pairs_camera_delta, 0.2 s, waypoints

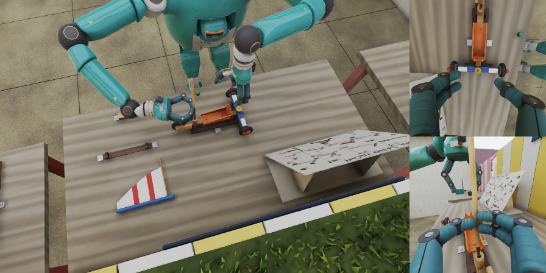R -37 -100 868, 100 0 0, 0 92 -39, 1, tips 0 -12 130, 12 7 131, -12 7 131. L 115 -158 843, 1 42 91, -25 -88 40, 59, tips 0 39 145, 12 -38 147, -12 -38 146. Base. Camera 1715, 0 -39 -92

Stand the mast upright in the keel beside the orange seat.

R: position x=+0 y=+4 z=+9 rotation rx=+0.0 ry=+0.2 rz=-0.2 grip=-1 thumb thumb_x=+0 thumb_y=+6 thumb_z=-3 index index_x=+0 index_y=-5 index_z=-3 middle middle_x=+0 middle_y=-5 middle_z=-2 | L: position x=+1 y=+0 z=+0 rotation rx=+0.4 ry=-0.1 rz=+0.1 grip=+1 thumb thumb_x=+0 thumb_y=+0 thumb_z=+0 index index_x=+0 index_y=-1 index_z=+0 middle middle_x=+0 middle_y=-1 middle_z=+0 | base forward=+1 left=+0 turn_left=+0.0
